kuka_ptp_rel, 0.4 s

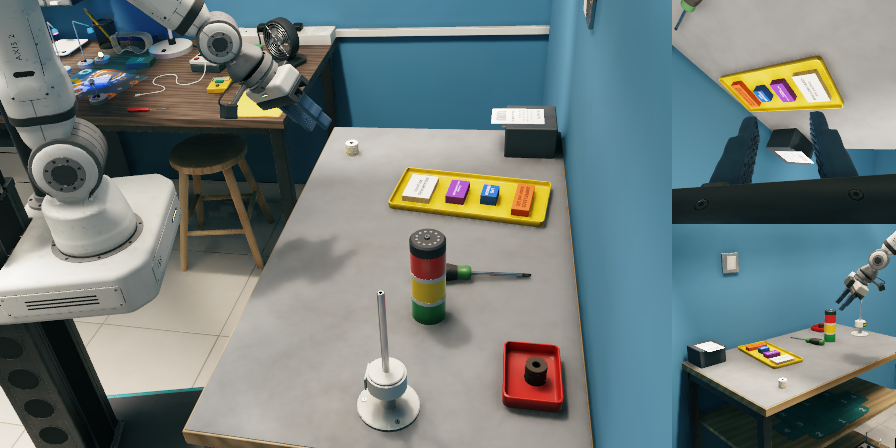R joints -9 -6 141 -3 6 -36, 480 66 245, 62 9 -78, -60 70 -39, 39. Torso joints 485. Camera 527 -986 748, -3 82 -57, 100 -3 -9

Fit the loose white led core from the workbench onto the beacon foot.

PTP_REL {A1 -2.95, A2 -1.30, A3 1.23, A4 0.25, A5 0.22, A6 -2.22}
